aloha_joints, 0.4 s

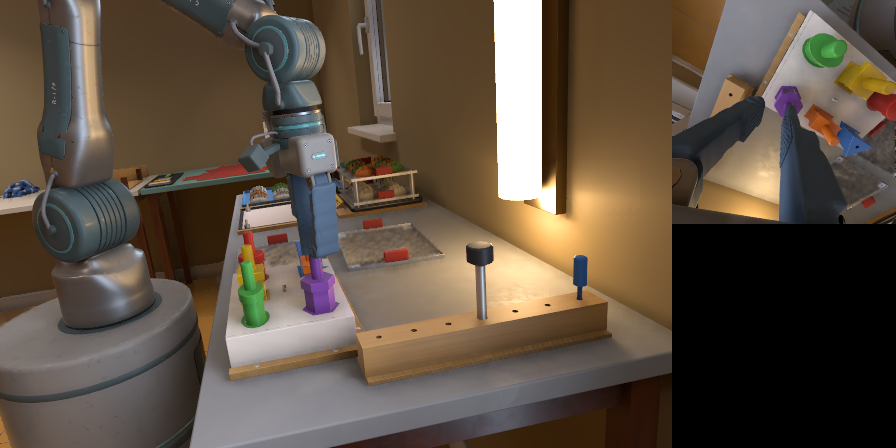R joints 44 9 116 1 55 -50, 345 -297 146, 1 1 -100, -10 99 0, 25. Torso joints 106. Base. Camera 197 -886 336, 28 92 -26, 94 -32 -11
[0.765, 0.155, 2.025, 0.016, 0.956, -0.878, 0.28, 0.106, 0.000, 0.000, 0.000]

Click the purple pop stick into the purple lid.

[0.763, 0.161, 2.030, 0.012, 0.951, -0.875, 0.28, 0.105, 0.000, 0.000, 0.000]
